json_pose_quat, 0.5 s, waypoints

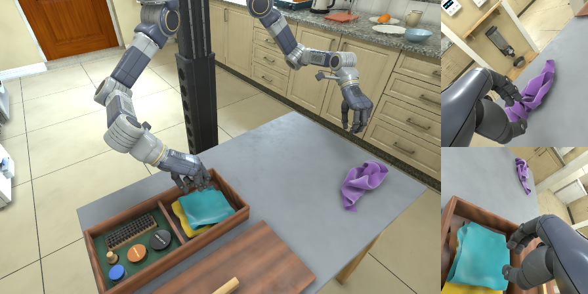R 527 -357 131, 19 2 -98, 34 93 9, 24, tips 15 27 124, 24 66 125, 6 66 125, -10 40 66, -22 39 60. L 599 220 139, 23 -12 -97, -91 33 -25, 27, tips 15 -26 124, 23 -68 125, 6 -68 125, -10 -41 66, -21 -39 59. Base. Camera 954 -519 654, -65 39 -65, 53 85 -3
{"right": {"position": [0.527, -0.357, 0.131], "rotation": [0.094, 0.178, 0.979, 0.030], "gripper": 0.024, "thumb": [0.015, 0.027, 0.124], "index": [0.024, 0.066, 0.125], "middle": [0.006, 0.066, 0.125], "ring": [-0.010, 0.040, 0.066], "little": [-0.022, 0.039, 0.060]}, "left": {"position": [0.599, 0.220, 0.139], "rotation": [0.060, -0.566, 0.815, -0.114], "gripper": 0.027, "thumb": [0.015, -0.026, 0.124], "index": [0.023, -0.068, 0.125], "middle": [0.006, -0.068, 0.125], "ring": [-0.010, -0.041, 0.066], "little": [-0.021, -0.039, 0.059]}, "base": [0.000, 0.000, 0.000]}

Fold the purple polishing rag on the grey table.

{"right": {"position": [0.527, -0.357, 0.130], "ring": [-0.010, 0.041, 0.065]}, "left": {"position": [0.618, 0.251, 0.121], "rotation": [0.021, -0.701, 0.703, -0.122], "gripper": 0.015, "thumb": [0.016, -0.032, 0.123], "index": [0.023, -0.064, 0.125], "middle": [0.006, -0.064, 0.124]}}
